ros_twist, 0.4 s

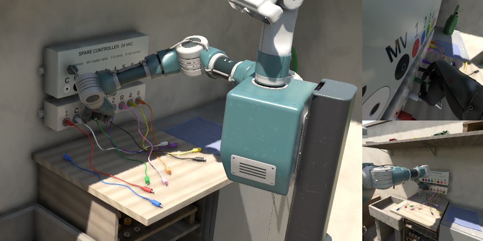R 687 -285 103, 46 -14 -88, -29 -96 0, 2, tips 13 34 106, 19 58 108, 7 44 63, -9 42 57, -22 42 51. Base. Camera -255 1251 864, 35 -86 -38, -91 -41 9

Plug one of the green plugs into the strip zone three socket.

twist: {linear: {x: -0.047, y: 0.037, z: 0.040}, angular: {x: -0.01, y: 0.02, z: 0.02}}
gripper: {position: 0.016}
thumb: {thumb_x: 0.008, thumb_y: -0.017, thumb_z: -0.003}
index: {index_x: -0.004, index_y: 0.019, index_z: -0.001}
middle: {middle_x: 0.000, middle_y: 0.000, middle_z: 0.017}
ring: {ring_x: -0.002, ring_y: -0.003, ring_z: 0.010}
little: {little_x: -0.001, little_y: -0.003, little_z: 0.009}
cmd_vel: {linear: {x: 0.000, y: 0.000}, angular: {z: 0.000}}
